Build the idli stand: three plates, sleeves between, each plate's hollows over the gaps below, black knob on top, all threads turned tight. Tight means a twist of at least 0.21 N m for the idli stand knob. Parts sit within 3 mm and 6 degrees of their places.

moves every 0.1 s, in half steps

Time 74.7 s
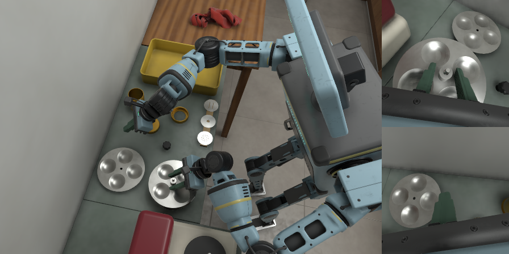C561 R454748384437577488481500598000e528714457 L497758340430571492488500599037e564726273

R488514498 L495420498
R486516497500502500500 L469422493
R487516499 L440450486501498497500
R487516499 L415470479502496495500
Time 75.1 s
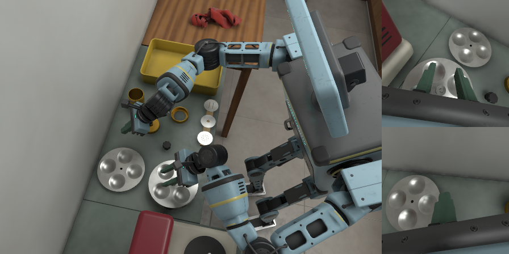C561 R451752383437577489482500598000e528715455 L488743338431572491487500599037e560719274

R486516497 L401484476501496493463
R486516497 L396490474
R487516499500502500500 L393490473500498496500
R487516499 L398496473500498496500
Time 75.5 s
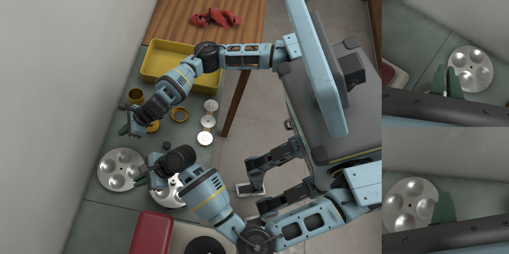C561 R448755383437577489483500599000e528716452 L465741333435575490485500599000e555714282

R487518499 L408506477500498496500
R488518498 L434538482501498497500
R488516498 L461574490
R491518499500502500500 L481602495
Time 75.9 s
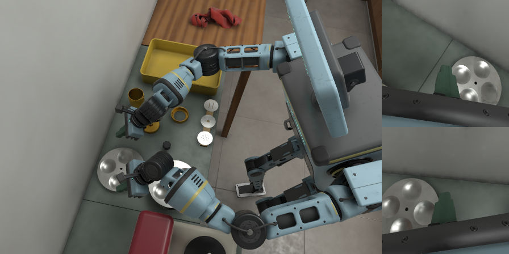C561 R446759383437577489483500599000e528717450 L453749330437577490484500599000e551713292

R493516499 L490602498
R496510500 L496566500
hold
hold
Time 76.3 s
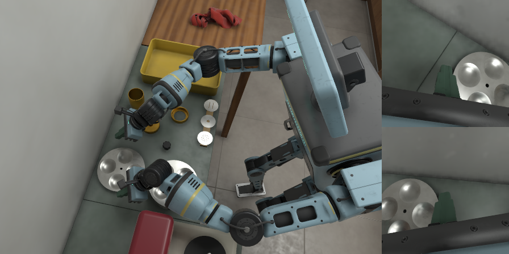C561 R445761382437577489484500599000e528718449 L451763330436577490484500599000e552719295

hold
R500524496 L501524502499498498500
R500548494501500502500 L500546506
R501560491 L500556511
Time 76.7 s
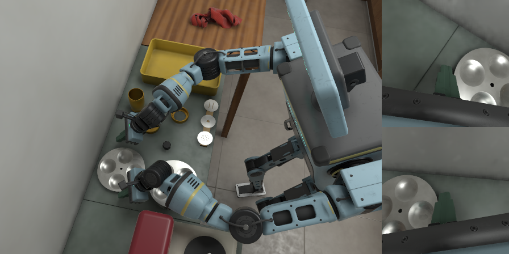C561 R445768381437577490484500599000e529720447 L452769331437577489483500599000e553721297

R501550491 L498546512500500500500
R502530488 L499528513
R501510487 L497508514
R502500484 L497500514
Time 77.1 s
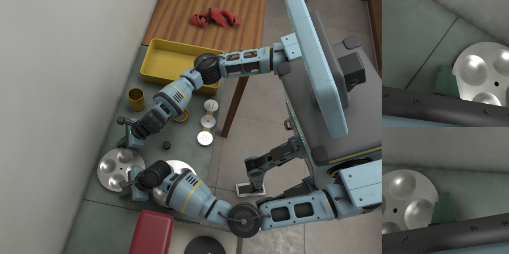C561 R445774379437577490484500599000e529724444 L451774333437577489483500599000e553724301

R504500483 L498500516
R502500488
hold
hold
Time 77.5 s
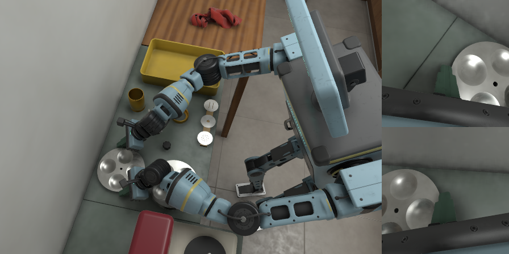C561 R445774378437577491485499599000e529724443 L451774334437577488482501598000e552723302

R505476487 L502474510
R514448486 L509448507
R528422480 L525422503
R546414475 L543414499
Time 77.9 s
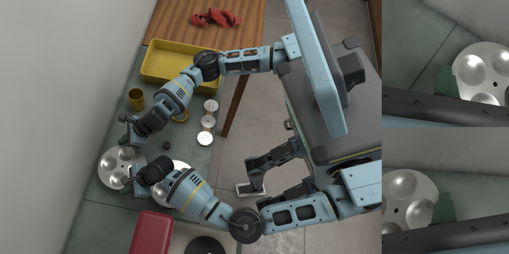C561 R449762377437577491485499599000e528720445 L455763332438577487482502598000e552721296

R560416468 L557414491e512472426
R572426464e495472513 L571426488
R581434460 L579434487
R587438459 L584440484
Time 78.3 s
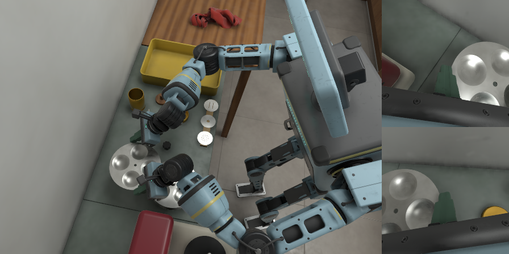C561 R462748373436576492485498599000e527715448 L468749328437577487482502598000e556716280

R595456456 L591458484
R598474455 L596476482
R602492453 L600494480
R602502453 L597504479
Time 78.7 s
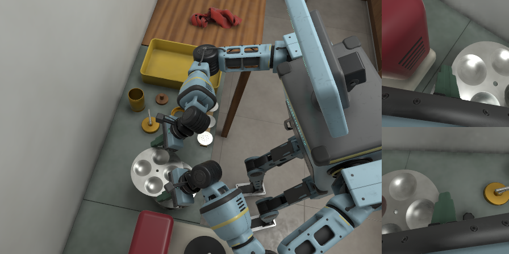C561 R484742365436577492485498599000e527714447 L490744320437577487482502598000e565716265

R587510459e499504477 L583510485504502500500
R567514468e496488484 L562516494
R538522478e497492493 L534524503
R515526485 L513528510
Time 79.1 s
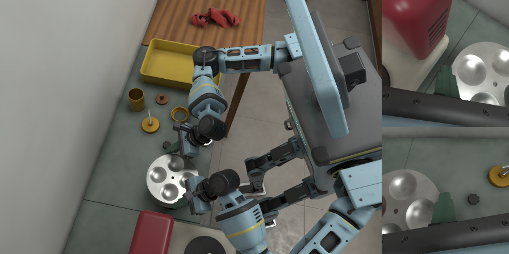C561 R495746362436577492485498599000e526714443 L501748316437577487481501598000e573719257

R505516487 L503518512
R506504489496496500500
R506498489 L501498513
hold
hold
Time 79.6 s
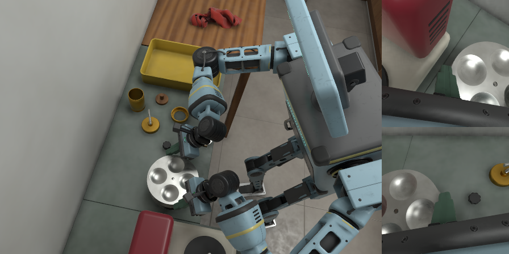C561 R495748362437577491485499599000e527715444 L501750316438577487481501598000e574720257

R507498491
R510500492497498499500 L502500514502506499500
R510502492 L502502516
R507506491496498502500 L502506514
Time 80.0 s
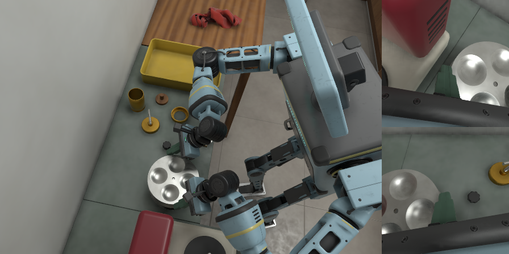C561 R496749362437577492485498599000e527715444 L502750316438577487482502598000e574720257

R504508490 L501508513
R504506488 L501508513
R504502490
R506500489
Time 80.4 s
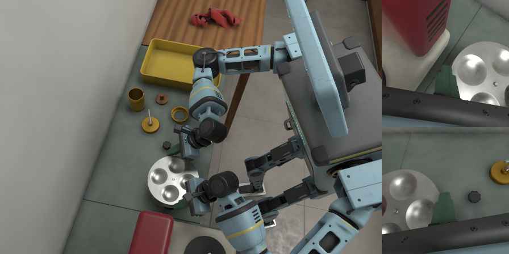C561 R496750362436577492485498599000e527716444 L502752316438577487482502598000e574721257

hold
hold
R504502490 L501504513
R504506490 L501510513
R504510490 L501512513
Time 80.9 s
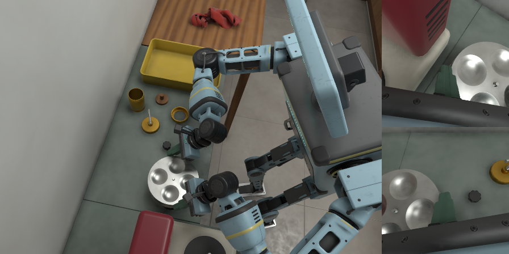C561 R496751362436577492485498599000e527717444 L501753316438577487482502598000e574722257

R504510490 L500510511
R503504497 L502506504
R502500506 L503500497503504501500
R500498515497500499500 L505498487
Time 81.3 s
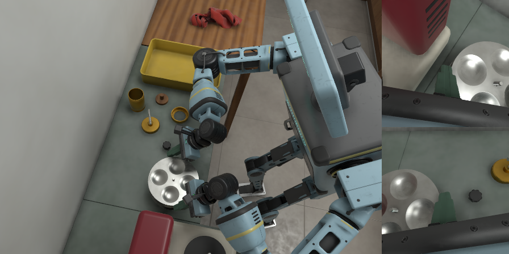C561 R496753362436576490484499599000e527718445 L502754316438577489484501599000e575722256

R497500523 L504500479
R498500516 L502500484
hold
hold
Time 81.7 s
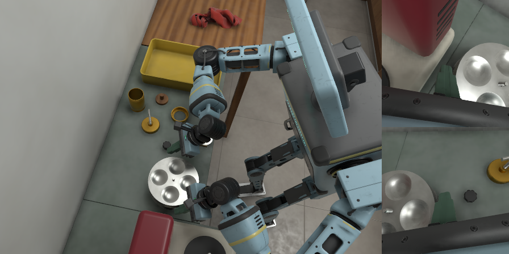C561 R496753365437577490485500599000e528718448 L502754313437577490484500599000e578722254

hold
R499470503501492497500 L500474500e496482495
R497442503503484492500 L502448499
R497450508505468485500 L502434499
